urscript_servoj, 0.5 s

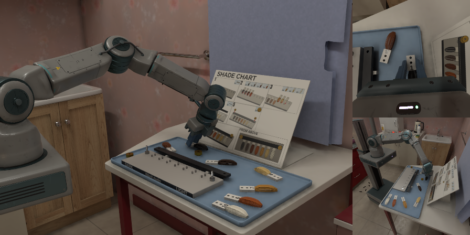R joints -21 76 -48 68 -98 -84 -140, 679 84 32, -9 54 -83, 99 16 0, 23. Torso joints 542. Base. Camera -50 -1037 510, 49 83 -27, 85 -52 -5
servoj([-0.3608, 1.3245, -0.8396, 1.1951, -1.7176, -1.4598, -2.4481])
rq_move(202)
set_torso([0.542])
set_base([0.000, 0.000, 0.0000])

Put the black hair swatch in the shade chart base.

servoj([-0.5098, 1.1265, -0.8899, 1.6483, -1.5841, -1.3099, -2.3808])
rq_move(225)
